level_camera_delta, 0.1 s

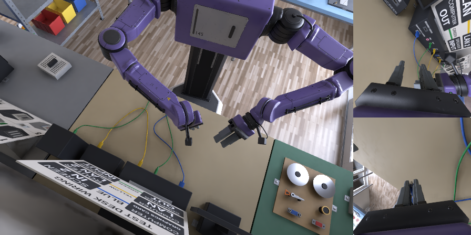R 129 794 302, 36 92 14, -90 39 -20, 11. L 222 739 219, -69 61 -39, -71 -68 20, 41. Base. Camera 869, 6 92 39, 100 -6 0

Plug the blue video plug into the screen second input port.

R522493435510541473489 L498504499 B500500500
